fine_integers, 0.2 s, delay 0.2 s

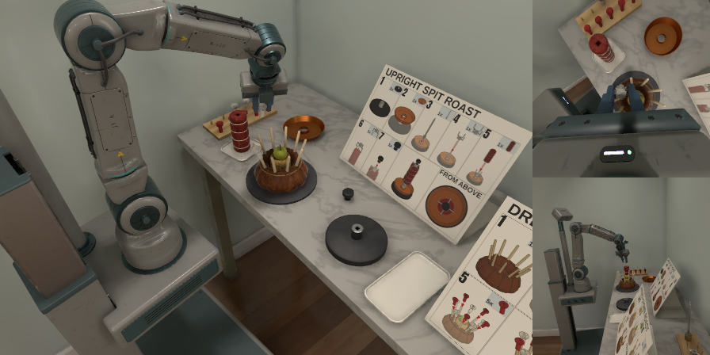R 458 -4 228, 19 35 -92, 82 -57 -5, 24. Base. Camera -141 -687 786, 49 56 -67, 71 -70 -7
45823,-418,22769,-25490,-13148,-4967,2404,0,0,0

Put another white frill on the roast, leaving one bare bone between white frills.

43278,-10147,21865,-26020,-11334,-5566,1992,7,0,5
